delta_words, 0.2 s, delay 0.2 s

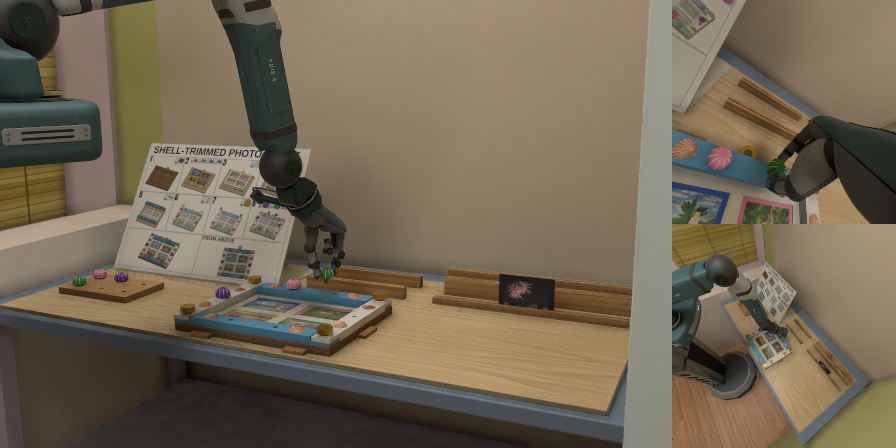R -24 375 1456, 0 100 -3, 76 2 65, 13, tips 15 27 124, 15 64 125, 6 45 63. Base. Camera 1259, 0 19 98, 100 1 0

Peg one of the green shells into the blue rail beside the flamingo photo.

R right 17 down 13 near 6 cw 1 close 13t501518495i503482495m500500500
